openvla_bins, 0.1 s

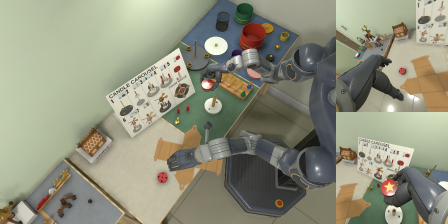R 184 -131 1322, -35 75 56, -75 -58 32, 32, tips 15 12 124, 15 74 125, 6 45 62, -10 43 56, -22 42 51. L 68 199 1159, 1 40 92, 100 -4 0, 96, tips 15 12 123, 21 -106 124, 4 -106 125, -13 -107 122, -28 -104 102. Base. Camera 1363, -5 -43 -90

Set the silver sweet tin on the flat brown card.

120 142 118 128 125 121 46 128 128 128 128 128 128 128 128 128 128 128 128 128 128 128 128 128 128 128 128 128 255 128 128 128 128 128 128 128 128 128 128 128 128 128 128 128 128 128 128
